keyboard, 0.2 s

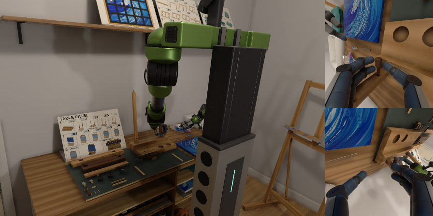R 201 633 1569, -79 62 0, -41 -51 -76, 54, tips 0 -36 146, 12 35 147, -12 35 147. L 46 663 1525, 55 76 33, -58 64 -50, 17, tips 0 18 145, 12 -19 146, -12 -14 146. Base. Camera 773, 2 29 96, 100 -6 0

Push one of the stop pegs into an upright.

L> z5 thumb 0 3 0 index 0 -3 0 middle 0 -3 0
